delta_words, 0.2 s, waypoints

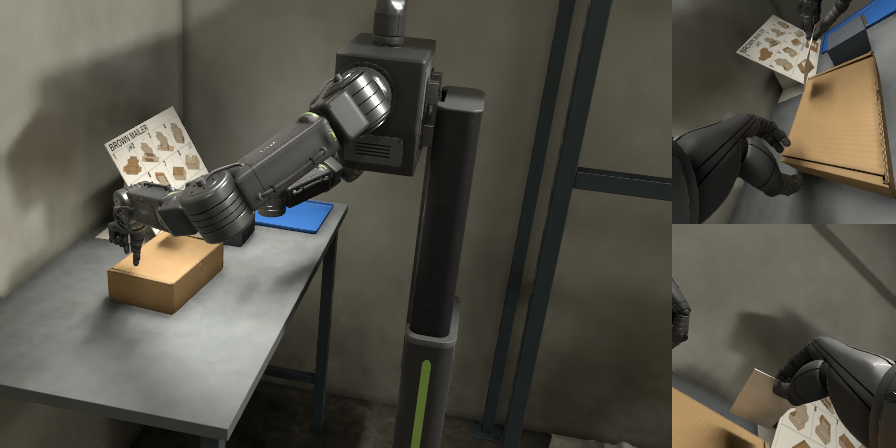R -302 646 1581, -78 61 8, -59 -78 22, 0, tips 12 35 104, 17 43 105, 4 45 105, -10 46 101, -23 42 92. L -387 706 1410, -4 100 8, 46 9 -89, 39, tips 13 -14 105, 20 -65 105, 5 -65 105, -8 -34 56, -18 -33 50. Base. Camera 1699, 3 39 92, 100 -7 0

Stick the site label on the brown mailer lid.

R left 22 up 1 near 32 cw 1t501508497i500494497m500497499r500500500l500501500 L near 1 open 1t500500500i500500500m500500500r500500499l500500500 B500500500
